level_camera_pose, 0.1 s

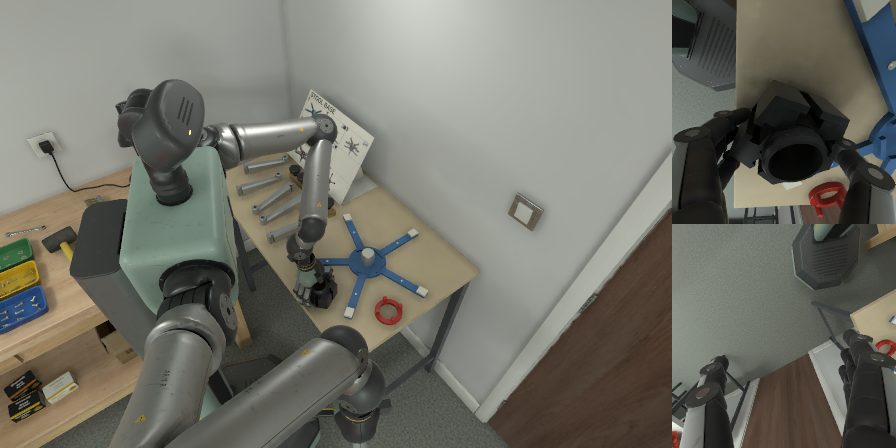R 30 838 229, 0 100 0, -13 0 99, 126, tips 0 -75 145, 23 74 147, 0 74 147, -23 74 147. L -66 1131 729, 18 98 0, 72 -13 68, 101, tips 0 60 145, 23 -45 147, 0 -59 146, -23 -43 146. Base. Camera 1165, 0 74 67, 100 1 0
R507710307500600500487500599126t500500500i500500500m500500500r500500500 L484783432518598500572487568101t500500500i500500500m500500500r500500500 B500500500

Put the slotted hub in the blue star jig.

L483783432518598500572487568086t500462497i500524497m500529500r500519498
